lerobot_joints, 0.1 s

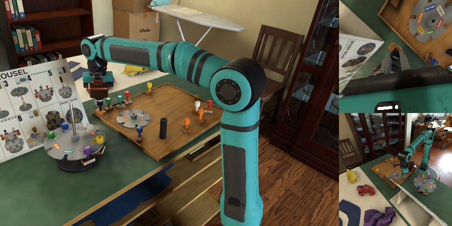R joints -13 7 92 0 81 -139, 716 155 955, 0 -1 -100, -46 -89 1, 22. Camera -179 600 1523, 62 -58 -53, -65 -76 7
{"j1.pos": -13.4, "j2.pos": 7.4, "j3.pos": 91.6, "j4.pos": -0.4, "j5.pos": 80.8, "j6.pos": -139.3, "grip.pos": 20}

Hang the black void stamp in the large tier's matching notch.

{"j1.pos": -19.1, "j2.pos": 6.6, "j3.pos": 93.7, "j4.pos": 0.0, "j5.pos": 79.3, "j6.pos": -155.6, "grip.pos": 0}
